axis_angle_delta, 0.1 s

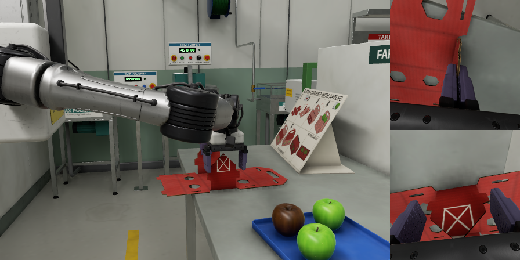R 548 -87 927, -1 0 -100, -100 1 1, 94. L 539 89 932, 0 0 -100, 1 100 0, 2. Base. Camera 247 -994 1209, 22 96 -18, 97 -23 -2

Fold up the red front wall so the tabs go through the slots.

right position: 0.0 -1.7 0.1; rotation: -0.05 -1.00 0.00 2.3
left position: 0.0 0.0 0.0; gripper: 0.0
base: 0.0 0.0 0.0
